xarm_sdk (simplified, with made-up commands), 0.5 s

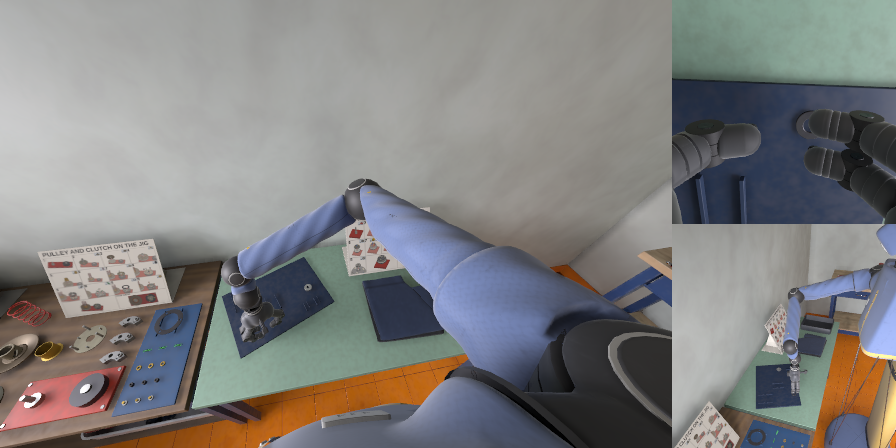R 553 135 824, -1 -1 -100, -26 97 -1, 32, tips 0 -28 159, 15 27 161, -15 26 160. Base. Camera 137 -26 1733, 69 -21 -69, -29 -96 0
arm.set_servo_cartesian([552.6, 135.4, 824.3, -179.4, -0.5, -165.2])
arm.set_gripper_position(180)
arm.move_thumb(0.0, -28.3, 159.0)
arm.move_index(15.2, 26.6, 160.6)
arm.move_middle(-15.2, 26.2, 160.4)
base.move(0.0, 0.0, 0.0)

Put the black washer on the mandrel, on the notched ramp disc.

arm.set_servo_cartesian([550.1, 162.5, 816.4, -179.9, -0.2, -164.7])
arm.move_thumb(0.0, -28.4, 159.0)
arm.move_index(15.2, 26.7, 160.5)
arm.move_middle(-15.2, 26.3, 160.3)
